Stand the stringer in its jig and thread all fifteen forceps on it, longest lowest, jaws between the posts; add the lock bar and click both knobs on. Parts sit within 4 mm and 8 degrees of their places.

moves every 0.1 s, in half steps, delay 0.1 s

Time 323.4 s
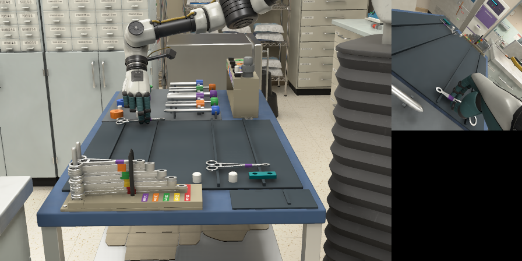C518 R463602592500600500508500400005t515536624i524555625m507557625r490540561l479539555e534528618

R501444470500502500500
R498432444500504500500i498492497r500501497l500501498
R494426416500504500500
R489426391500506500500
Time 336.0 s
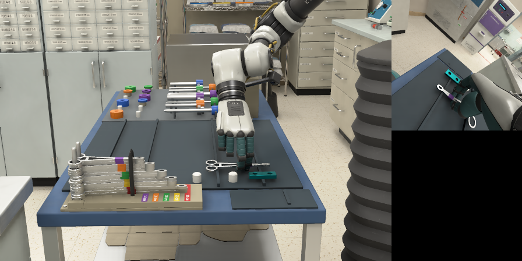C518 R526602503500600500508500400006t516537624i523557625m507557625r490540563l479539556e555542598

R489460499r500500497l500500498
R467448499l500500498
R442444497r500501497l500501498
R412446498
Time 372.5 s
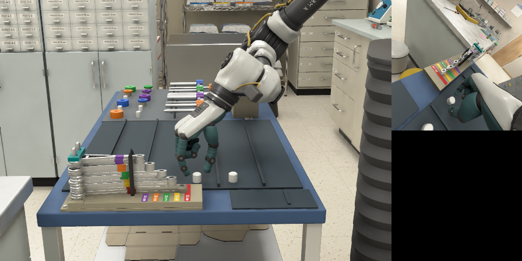C518 R501600489500600500406500466017t515524625i516568625m507544574r490540566l479539559e548549576

R502504499
hold
hold
hold
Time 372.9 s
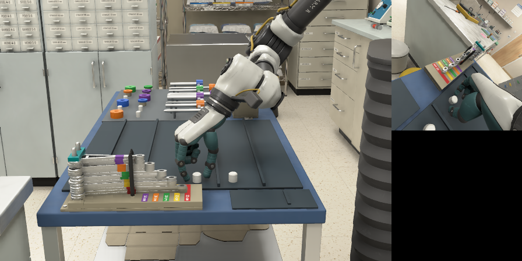C518 R501602489500600500406500466017t515524625i516568625m507544574r490540566l479539559e550551575

hold
hold
R499496496
R498498494
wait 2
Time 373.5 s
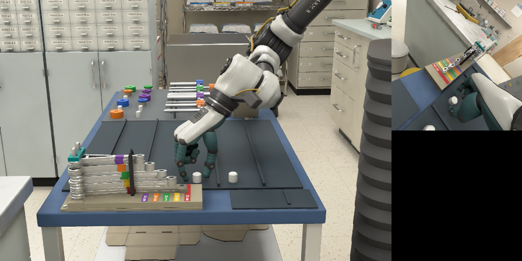C518 R500602489500600500406500466017t515524625i516568625m507544574r490540566l479539559e550551575

hold
Rt500506500i499497500
Rt500507500i499495500
Rt500507500i500495500
Rt500506500i500495500
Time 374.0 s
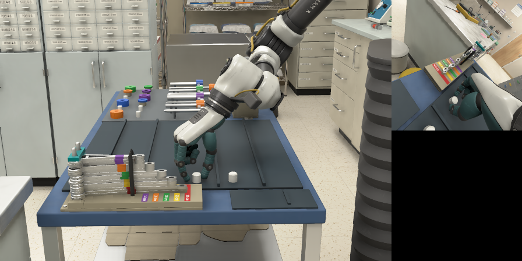C518 R500602489500600500406500466010t515530625i515565626m507544574r490540566l479539559e550551575

Rt500505500i501495500
Rt500506500i501495500
Rt501506498i501494498m500500499r500500499
Rt501512496i501488496m500500497r500500497l500501498
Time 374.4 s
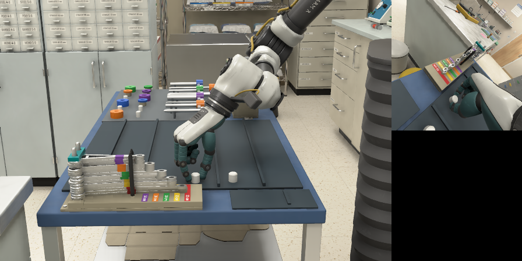C518 R500602489500600500406500466005t515533625i516562626m507544574r490540566l479539559e550551575

Rt502517493i503483493l501500497
R502494499m500500497r500500497l501500497
R500490497t502518494i503483494m500500497r500500497l501500497
R497474497m500500497r500500497
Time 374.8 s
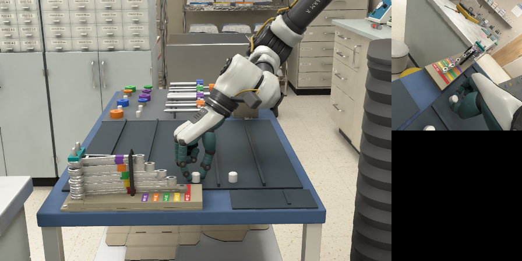C518 R500602489500600500406500466003t515534624i516561625m507544571r491540563l479539556e550551575

R495458494m500500497r500500497l500500498
R480436486m500500497r500500497l500500498
R464420476
R442406462m500500497r499501497l500501498
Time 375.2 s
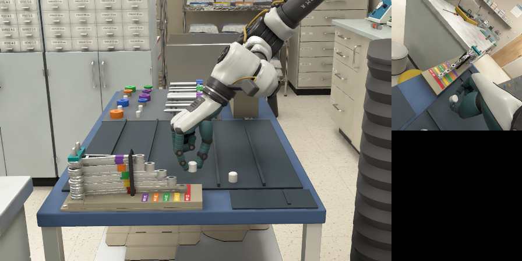C518 R499596488500600500406500466003t515535624i516561625m507544568r491540560l479539554e544546575

R430404454
R418404449m500500497
R412410446r500501499l500501499
R405428444
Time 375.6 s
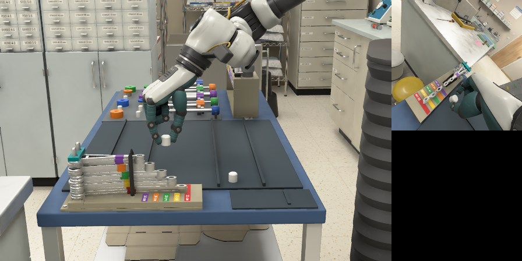C518 R484577480500600500406500466003t515535624i516561625m507544564r490540557l479540552e532535568

R402450439m500501499r500502499l500501499
R406474441
R418490446
R442498462
